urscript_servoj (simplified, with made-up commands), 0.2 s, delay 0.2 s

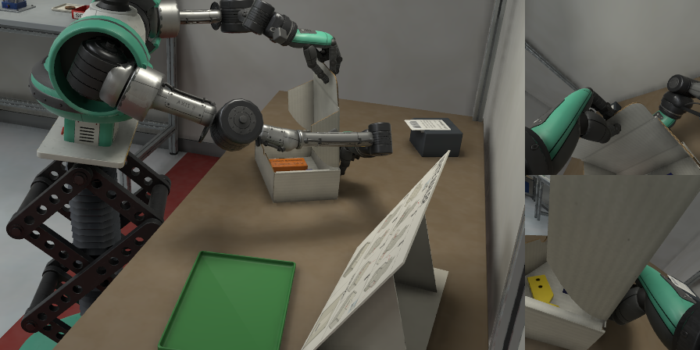R joints 71 3 -38 28 93 -87 -81, 577 2 55, -22 32 -92, -4 94 34, 35, tips 15 21 124, 24 72 126, 7 72 125, -10 40 66, -22 39 60. L joints 95 24 -77 112 30 -101 82, 542 6 288, 40 7 -91, -90 -12 -41, 0, tips 15 -35 125, 24 -50 126, 6 -50 125, -10 -40 66, -21 -39 59. Torso joints 240. Base. Camera 294 -1463 748, 6 90 -44, 100 -5 4
right: servoj([1.2324, 0.0529, -0.6667, 0.4828, 1.6175, -1.5224, -1.4091])
right: rq_move(161)
right: set_thumb([0.015, 0.021, 0.124])
right: set_index([0.024, 0.072, 0.126])
right: set_middle([0.007, 0.072, 0.125])
right: set_ring([-0.010, 0.040, 0.066])
right: set_little([-0.022, 0.039, 0.060])
left: servoj([1.6606, 0.4228, -1.3437, 1.9555, 0.5256, -1.7644, 1.4260])
left: rq_move(255)
left: set_thumb([0.015, -0.035, 0.125])
left: set_index([0.024, -0.050, 0.126])
left: set_middle([0.006, -0.050, 0.125])
left: set_ring([-0.010, -0.040, 0.066])
left: set_little([-0.021, -0.039, 0.059])
set_torso([0.240])
set_base([0.000, 0.000, 0.0000])

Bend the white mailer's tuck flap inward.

right: servoj([1.2469, 0.0421, -0.6668, 0.4489, 1.6177, -1.5242, -1.4249])
right: set_index([0.024, 0.072, 0.125])
right: set_little([-0.021, 0.039, 0.060])
left: servoj([1.6540, 0.4082, -1.7064, 2.1651, -0.0591, -1.9024, 1.6717])
left: set_thumb([0.019, -0.068, 0.109])
left: set_index([0.019, -0.032, 0.117])
left: set_middle([0.004, -0.036, 0.117])
left: set_ring([-0.010, -0.040, 0.061])
left: set_little([-0.020, -0.040, 0.056])
